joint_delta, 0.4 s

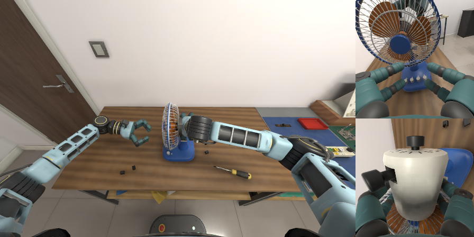R joints 61 33 -75 121 -151 86 78, 499 -38 235, 65 13 -75, -76 1 -65, 81, tips 19 -47 131, 19 50 131, -19 50 132, -19 -47 132. L joints 33 50 -45 82 132 -69 -15, 480 137 195, -2 -95 -30, -97 9 -22, 38, tips 19 28 115, 19 -26 116, -19 -25 115, -19 26 116. Torso joints 781. Base. Head 0 47. Camera 134 -2 681, 68 0 -73, 0 -100 0

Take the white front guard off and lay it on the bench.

R497497496500494500504485t500542492i500434476m500437479r500560478 L505401527384619445549509t500503500i500494500m500493501r500506500 B500500500
